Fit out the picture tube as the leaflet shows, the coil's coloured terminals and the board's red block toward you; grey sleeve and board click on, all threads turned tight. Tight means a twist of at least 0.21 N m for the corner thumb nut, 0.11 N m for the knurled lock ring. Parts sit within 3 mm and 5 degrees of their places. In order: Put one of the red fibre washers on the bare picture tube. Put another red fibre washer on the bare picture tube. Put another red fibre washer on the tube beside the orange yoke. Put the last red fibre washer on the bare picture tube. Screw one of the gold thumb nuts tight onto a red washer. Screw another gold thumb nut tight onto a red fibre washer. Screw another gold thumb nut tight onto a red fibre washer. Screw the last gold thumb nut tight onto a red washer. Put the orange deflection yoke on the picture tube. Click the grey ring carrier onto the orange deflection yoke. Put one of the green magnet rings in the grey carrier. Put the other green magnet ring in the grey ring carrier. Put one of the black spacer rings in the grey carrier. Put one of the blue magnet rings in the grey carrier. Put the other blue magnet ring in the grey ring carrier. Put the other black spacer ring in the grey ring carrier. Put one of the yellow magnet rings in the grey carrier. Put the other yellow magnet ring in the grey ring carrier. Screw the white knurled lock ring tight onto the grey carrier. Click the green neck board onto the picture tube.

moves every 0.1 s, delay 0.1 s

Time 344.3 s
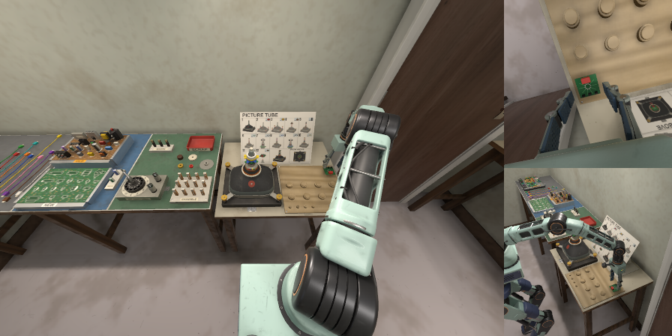C548 R611665406499600500400499500069e573558336

R500513500500499499500
R500516500
R500514501
R500512500
R500511500
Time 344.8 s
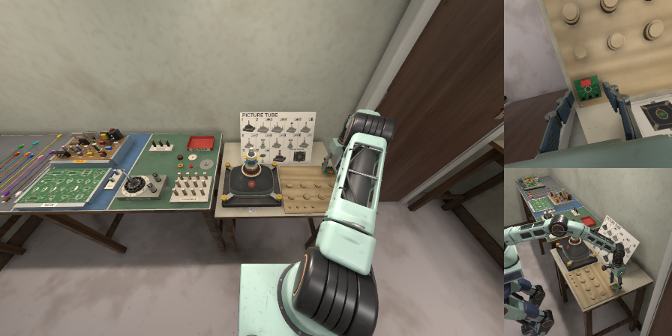C548 R611671406500600500400500499069e573562337

R500509500
R500507500
R500504500
hold
hold
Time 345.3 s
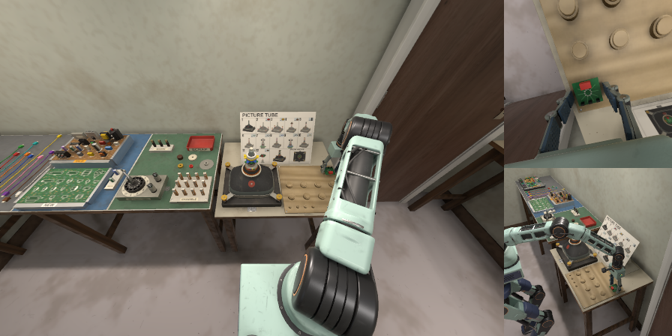C548 R611676406500600500400500499069e573565338

R500500500500500500476
hold
hold
hold
hold
hold
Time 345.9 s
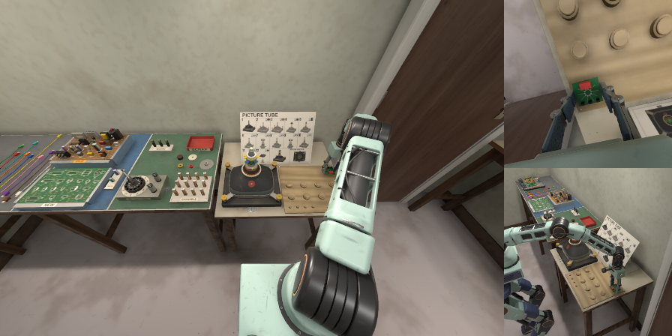C548 R611676406500600500400500499055e573565338

hold
hold
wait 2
R500494500
R500487500
R498477499
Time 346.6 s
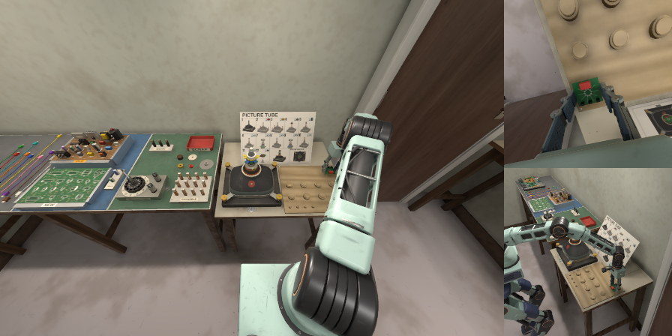C548 R611674406500600500400500499054e573564338

R495469499
R488459498
R479454495
R471455494
R466458493
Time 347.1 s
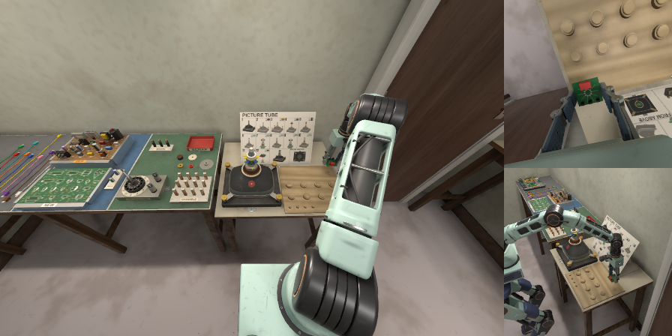C548 R604654405501600501400501499054e569548334

R463462492
R460463491
R458466491
R457469491
R455471491
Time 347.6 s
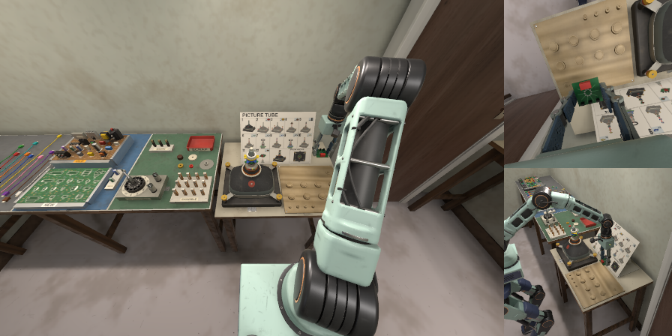C548 R583634400501600501400501499054e556528326

R454472490
R453473490
R453474490
R453476490
R452478489
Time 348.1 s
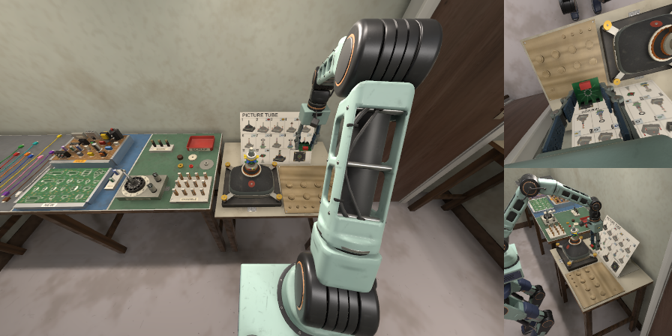C548 R557619395501600500400501499054e543515316

R451479489
R451480490
R451482490
R450483490
R449484489
